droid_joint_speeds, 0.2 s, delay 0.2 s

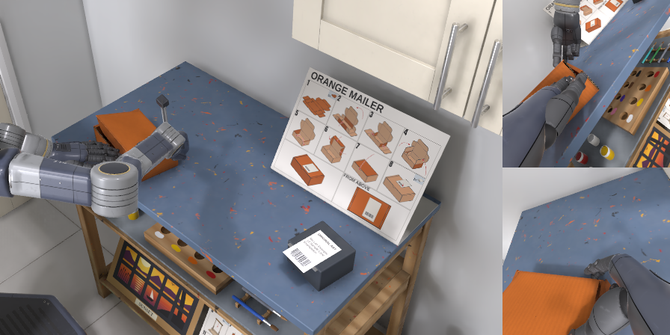R joints 50 89 -111 80 125 -31 40, 572 -138 863, -15 79 -59, 92 -11 -38, 93, tips 15 -9 124, 23 100 126, 6 98 125, -10 40 66, -21 39 60. L joints 28 25 -95 115 -14 -75 50, 380 -70 806, 25 -12 -96, -87 42 -27, 29, tips 56 -104 74, 27 -143 97, 4 -153 102, -18 -145 97, -40 -123 85. Torso joints 506. Base. Camera -169 -1323 2039, 50 54 -68, 74 -67 0

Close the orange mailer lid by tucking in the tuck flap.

[0.11, -0.08, -0.10, 0.21, -0.25, 0.46, -0.05, 0.10, 0.000, 0.007, -0.003, 0.000, 0.000, 0.000, 0.000, 0.012, 0.002, 0.000, 0.000, 0.000, 0.000, 0.000, 0.000, 0.07, -0.06, -0.13, 0.16, -0.08, -0.14, 0.00, 0.68, 0.000, 0.000, 0.000, 0.000, 0.000, 0.000, -0.002, -0.006, -0.005, 0.000, 0.000, 0.000, 0.000, 0.000, 0.000, 0.000, 0.000, 0.000, 0.00]
